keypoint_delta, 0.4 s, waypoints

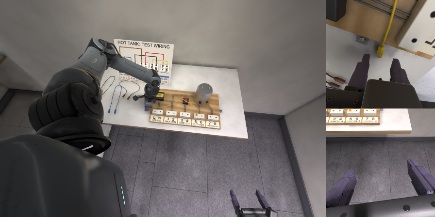R 349 707 -50, 9 65 75, 99 -14 0, 94. L -115 883 466, -23 97 -1, 6 1 -100, 40. Base. Head 71 63. Camera 1769, 0 89 45, 100 0 0

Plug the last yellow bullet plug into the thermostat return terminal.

R500500500 L496525503518503519520504482 B500500500 E499500
